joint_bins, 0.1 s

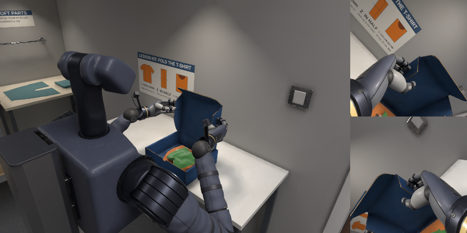R joints 30 19 -38 121 -13 -54 131, 591 -26 1073, 61 79 0, 79 -61 0, 41, tips 15 22 124, 21 77 125, 5 78 125, -12 73 122, -27 75 109. L joints 15 32 -5 121 31 -38 100, 597 202 1073, 57 -82 0, -82 -57 0, 40, tips 15 -22 124, 21 -76 125, 4 -79 125, -12 -73 122, -28 -75 109. Torso joints 646. Base. Camera -213 -516 1549, 67 59 -44, 67 -75 1

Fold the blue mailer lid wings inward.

128 128 128 128 128 128 128 100 128 128 128 128 127 128 128 127 128 128 128 128 128 128 128 128 127 128 129 127 127 128 97 128 128 128 128 128 128 128 129 128 128 128 128 128 128 128 128 128 128 128
